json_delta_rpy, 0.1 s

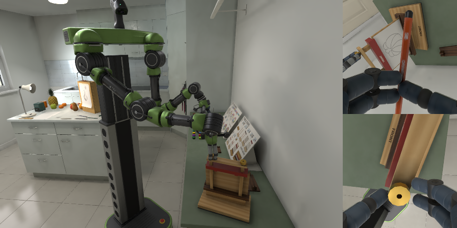R 650 57 1128, -6 20 -98, 68 -71 -19, 30, tips 0 -24 145, 12 23 147, -12 23 146. L 468 301 1193, 58 -43 -69, 10 88 -47, 0, tips 0 7 128, 12 -7 130, -12 -7 130. Base. Camera 1092 -660 1618, -67 67 -32, 72 70 -3

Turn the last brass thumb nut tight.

{"right": {"position": {"x": -0.2, "y": 0.3, "z": -0.3}, "rotation": {"roll": 0.0, "pitch": -0.1, "yaw": 0.8}, "grip": 0.25}, "left": {"position": {"x": 0.0, "y": 0.3, "z": -0.1}}}
